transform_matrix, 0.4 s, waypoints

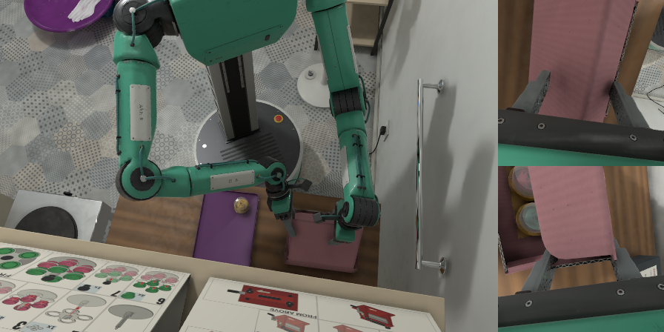R 612 -36 154, 67 9 -74, 71 -39 59, 62. L 671 67 182, -10 -18 -98, -88 48 0, 75. Base. Camera 870 -200 1380, -37 8 -92, 36 93 -6
right matrix: 0.240 0.705 0.667 0.612 0.915 -0.393 0.086 -0.036 0.323 0.590 -0.740 0.154; gripper: 0.062
left matrix: -0.465 -0.880 -0.099 0.671 -0.861 0.476 -0.181 0.067 0.206 0.001 -0.979 0.182; gripper: 0.075
base: 0.000 0.000 0.000

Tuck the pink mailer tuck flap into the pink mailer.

right matrix: 0.229 0.706 0.670 0.611 0.916 -0.389 0.097 -0.035 0.329 0.592 -0.736 0.154; gripper: 0.053
left matrix: -0.460 -0.880 -0.118 0.670 -0.864 0.474 -0.172 0.068 0.207 0.023 -0.978 0.183; gripper: 0.049
